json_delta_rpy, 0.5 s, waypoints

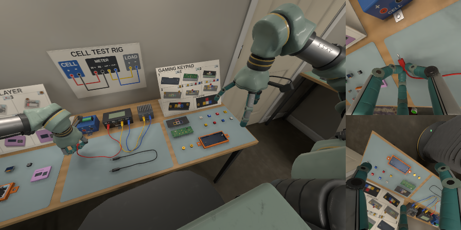R 335 -381 284, 0 0 -100, 0 100 0, 142, tips 0 -82 147, 71 41 147, -71 41 147. L 558 277 58, 17 20 -97, 6 -98 -19, 4, tips 0 12 145, 5 -7 144, -6 -7 144. Base. Camera 101 -31 590, 65 -26 -71, -37 -93 0

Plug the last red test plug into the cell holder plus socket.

{"right": {"position": {"x": 0.3, "y": -0.8, "z": -0.6}, "rotation": {"roll": 0.0, "pitch": -0.1, "yaw": 0.0}}, "left": {"position": {"x": 66.9, "y": -4.2, "z": -15.4}, "grip": 0.06, "thumb": {"thumb_x": 0.0, "thumb_y": -19.4, "thumb_z": -11.2}, "index": {"index_x": -18.2, "index_y": 14.8, "index_z": -15.8}, "middle": {"middle_x": 18.8, "middle_y": 14.1, "middle_z": -14.9}}, "base": {"forward": -0.2, "left": 0.0, "turn_left": 0.0}}
